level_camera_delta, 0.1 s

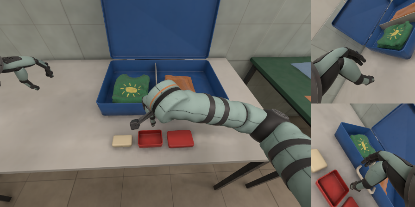R -17 383 287, 0 100 4, -33 -4 94, 61, tips 12 3 104, 18 76 105, 3 76 105. L -369 290 356, 2 98 19, -34 19 -92, 44, tips 12 -11 104, 18 -67 105, 3 -68 105. Base. Head -3 36. Camera 509, 1 75 67, 100 -1 0

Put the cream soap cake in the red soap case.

R472514489499509500501t500500500i500500500m500500500 L481498493498495499501t500500500i500500500m500500500 B500500500
